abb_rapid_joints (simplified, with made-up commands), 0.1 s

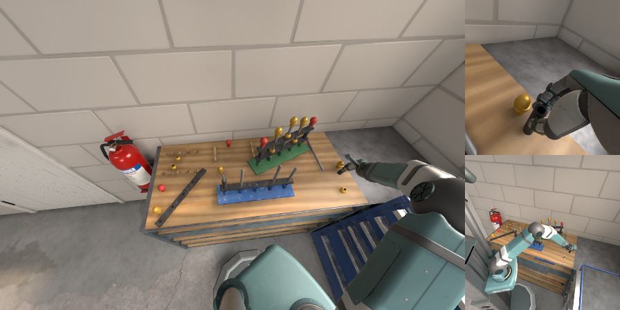R joints -16 48 92 -1 31, 701 211 70, 6 34 -94, 99 -16 0, 13, tips 15 33 124, 24 61 125, 6 61 125. Torso joints 651. Base. Head 53 54. Camera -16 232 763, 35 47 -81, 80 -60 0
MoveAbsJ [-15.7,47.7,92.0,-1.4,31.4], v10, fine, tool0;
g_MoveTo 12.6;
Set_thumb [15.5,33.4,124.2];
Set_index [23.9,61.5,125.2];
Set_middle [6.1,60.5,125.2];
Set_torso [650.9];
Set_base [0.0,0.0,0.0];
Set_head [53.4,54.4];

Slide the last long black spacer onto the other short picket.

MoveAbsJ [-15.7,45.7,92.5,0.0,31.4], v80, fine, tool0;
g_MoveTo 0.0;
Set_thumb [16.4,44.8,120.9];
Set_index [23.0,56.0,123.5];
Set_middle [6.0,54.7,122.9];
